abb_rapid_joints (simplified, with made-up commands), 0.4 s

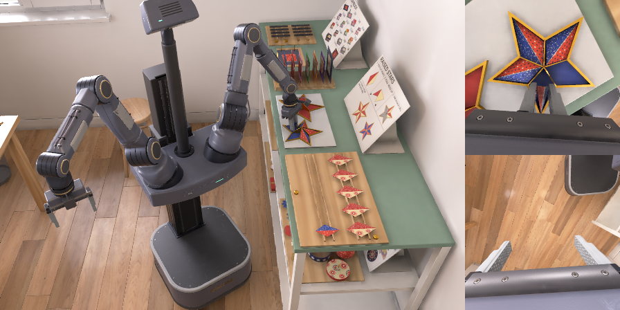R joints 41 -2 -1 86 -15 82 -42, 283 -515 292, 0 0 -100, 0 100 0, 110. L joints -24 -25 -110 121 -25 27 128, 60 539 32, 19 8 -98, 39 -92 0, 20. Torso joints 536. Base. Camera 1306 -501 1355, -64 36 -68, 51 86 -3
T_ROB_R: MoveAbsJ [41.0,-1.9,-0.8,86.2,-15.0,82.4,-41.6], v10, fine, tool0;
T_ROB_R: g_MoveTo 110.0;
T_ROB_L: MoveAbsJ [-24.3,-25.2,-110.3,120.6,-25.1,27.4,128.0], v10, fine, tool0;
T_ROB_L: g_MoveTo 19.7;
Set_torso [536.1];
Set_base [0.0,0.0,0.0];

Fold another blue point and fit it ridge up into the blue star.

T_ROB_L: MoveAbsJ [-24.5,-25.2,-110.4,120.6,-25.2,27.2,128.1], v10, fine, tool0;
T_ROB_L: g_MoveTo 38.7;
Set_base [0.0,-0.1,0.0];
